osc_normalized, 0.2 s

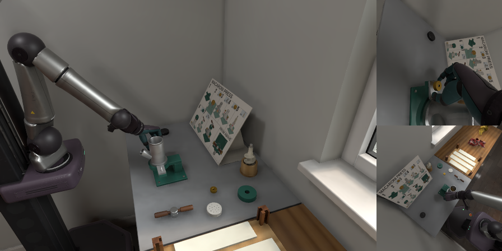R 470 -15 101, 28 -21 -94, 60 80 0, 20, tips 15 23 124, 15 71 126, 7 44 70, -10 42 61, -21 40 56. Base. Camera 403 -882 700, 22 84 -50, 96 -28 -5

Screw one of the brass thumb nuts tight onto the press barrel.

[0.001, 0.004, 0.003, 0.107, 0.133, 0.001, 0.59, 0.000, 0.000, 0.000, 0.000, 0.000, 0.000, 0.000, 0.000, 0.000, 0.000, -0.008, 0.011, 0.000, 0.000, 0.000, 0.000, 0.000, 0.000]
